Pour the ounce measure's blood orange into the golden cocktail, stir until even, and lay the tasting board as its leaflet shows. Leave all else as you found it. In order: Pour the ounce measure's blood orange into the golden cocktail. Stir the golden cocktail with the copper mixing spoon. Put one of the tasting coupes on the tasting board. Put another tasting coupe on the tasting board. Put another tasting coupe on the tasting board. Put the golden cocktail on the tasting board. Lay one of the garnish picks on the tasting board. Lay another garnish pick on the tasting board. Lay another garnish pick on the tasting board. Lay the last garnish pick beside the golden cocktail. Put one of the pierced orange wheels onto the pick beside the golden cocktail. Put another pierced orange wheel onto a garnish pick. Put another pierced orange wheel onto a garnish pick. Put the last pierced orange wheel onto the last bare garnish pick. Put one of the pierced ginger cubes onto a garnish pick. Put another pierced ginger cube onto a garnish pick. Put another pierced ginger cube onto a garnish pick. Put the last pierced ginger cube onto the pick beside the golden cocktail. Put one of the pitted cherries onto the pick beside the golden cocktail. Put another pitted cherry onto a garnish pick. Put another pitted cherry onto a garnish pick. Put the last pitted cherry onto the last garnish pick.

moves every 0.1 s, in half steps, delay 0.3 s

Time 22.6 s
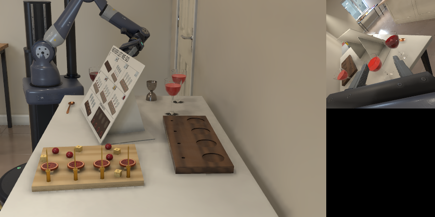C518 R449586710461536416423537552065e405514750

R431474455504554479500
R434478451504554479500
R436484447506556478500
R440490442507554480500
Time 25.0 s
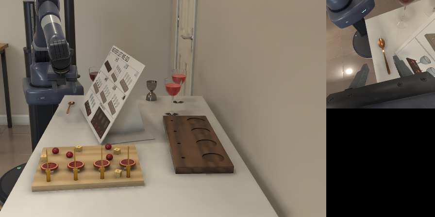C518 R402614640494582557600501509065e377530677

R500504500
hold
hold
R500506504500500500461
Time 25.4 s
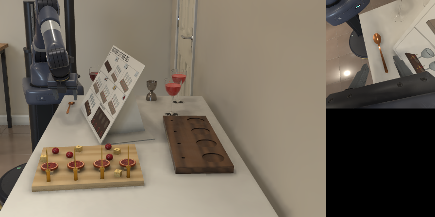C518 R403618639496582557600500507065e378532675

R500516507
R502528511500498500500
R503536512499496498500
R502538511
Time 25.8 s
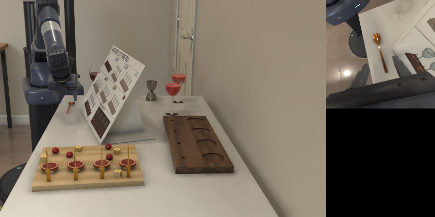C518 R403620639496582557600500507052e378533675

R500534507500498500500
R500526504
R499518503
hold
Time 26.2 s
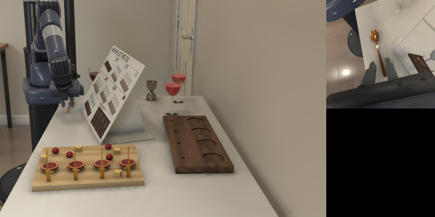C518 R404628641495582557600500510026e380535674

hold
hold
R500500500500500500475
hold
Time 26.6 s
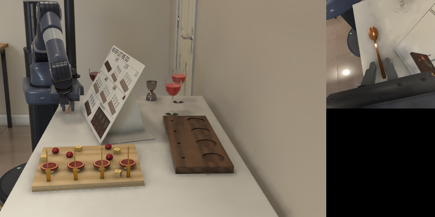C518 R404631641494582557600500510026e380536673

hold
R499498503
hold
hold
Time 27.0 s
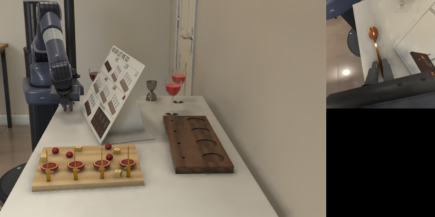C518 R404631641494582557600500510008e380537673

R498488501
R498476501
R498460504495496499500
R495446508490492499500
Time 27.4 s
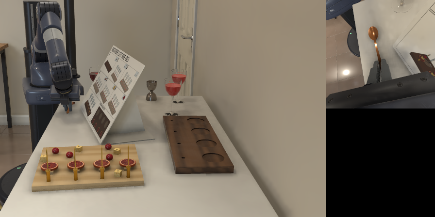C518 R404630641494582557600500510007e380536673

R494438510482484497500
R493436511474476495500
R492436514465470493500
R493436516461466488500
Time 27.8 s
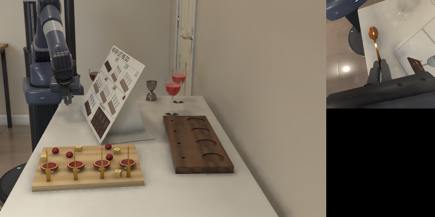C518 R404620643492586550599500516007e379527680

R493436516461464486500
R494436517462464483500
R493436520464466479500
R494436522466466478500
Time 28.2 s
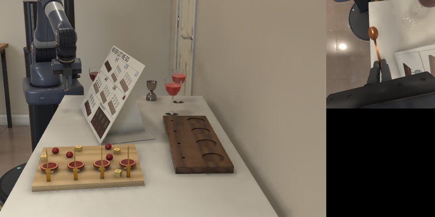C518 R402606646490597522592500540007e374511699

R497436523468466477500
R499436522469466474500
R498434524471466471500
R497434527473464470500
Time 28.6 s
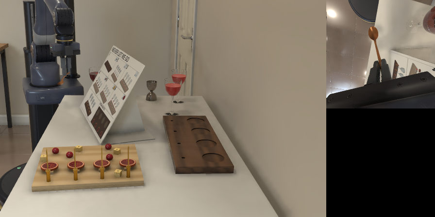C518 R402593650504600495578500563007e363500721

R497436527476466470500
R500438528479466468500
R500446528483470471500
R499450526486474473500
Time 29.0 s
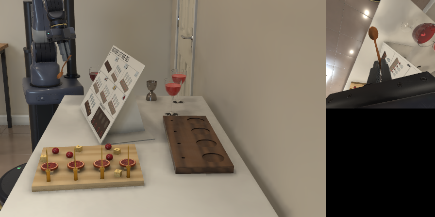C518 R402579656529593479559500581007e352497741

R498456524490480478500
R499462522494486485500
R498472517498492492500
R495482512498496497500
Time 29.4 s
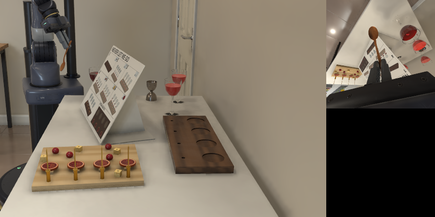C518 R402568662551583477542500591007e348498753

R497492506
hold
hold
hold
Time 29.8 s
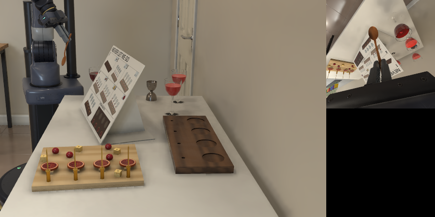C518 R401564665555580477538500592007e348498757

hold
hold
R499500498
hold
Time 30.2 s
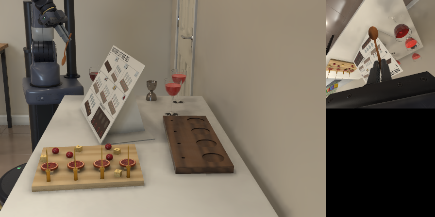C518 R401564664555580477538500592007e348498757

hold
hold
R511500507
R525500515
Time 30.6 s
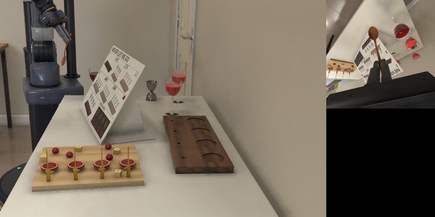C518 R401564664555580477538500592007e348498757

R539500523
R550500529
R556498532
R556498532
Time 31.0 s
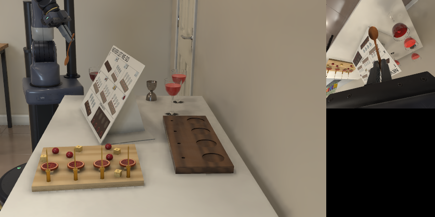C518 R407564667555580477538500592007e346498758

R554500533
R554500533
R554500533
R553502531
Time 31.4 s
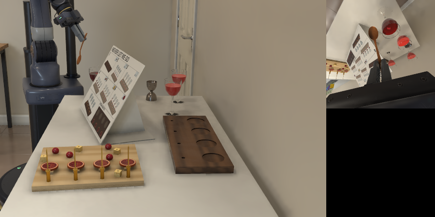C518 R419564674555580477538500592007e343499757

R546514526
R536528521
R518540510
R506546503
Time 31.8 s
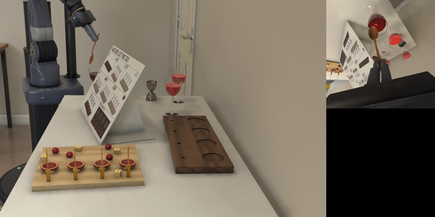C518 R430565680555580477539500592007e342498753

R498550501
R497550499
R497538499
R499526498
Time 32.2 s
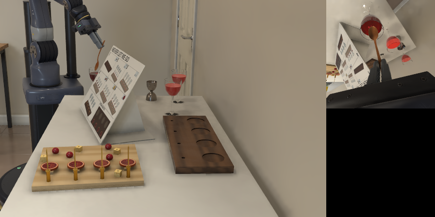C518 R433575682555580477538500592007e344498750

R501514497
R501504495
R504500500
R509498507
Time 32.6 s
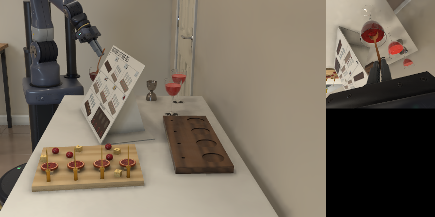C518 R433582681555580477538500592007e347497747

R502498515
R491500517
R481500507
R478498494
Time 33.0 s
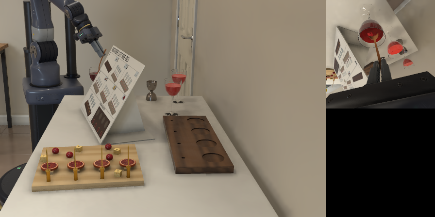C518 R434582683555580477538500592007e346497747

R484500481
R496500474
R511500480
R523500491
